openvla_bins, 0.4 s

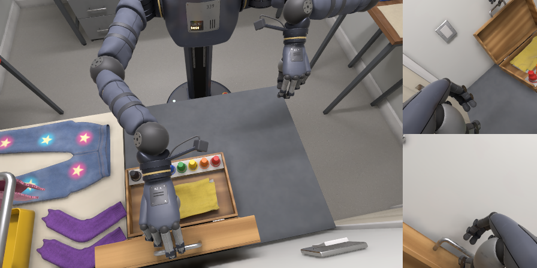R -54 226 472, 12 88 47, 14 45 -88, 27, tips 15 26 125, 24 68 126, 6 68 125, -10 40 66, -22 39 59. L 252 -140 700, 2 57 82, -3 -82 57, 23, tips 15 -28 124, 24 -65 125, 6 -66 125, -10 -40 66, -21 -39 59. Base. Camera 863, -1 -42 -91

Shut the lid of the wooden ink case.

130 143 135 128 128 128 72 128 128 128 128 128 128 128 128 128 128 128 128 128 128 128 128 128 128 128 128 128 60 128 128 128 128 128 128 128 128 128 128 128 128 128 128 128 128 128 128
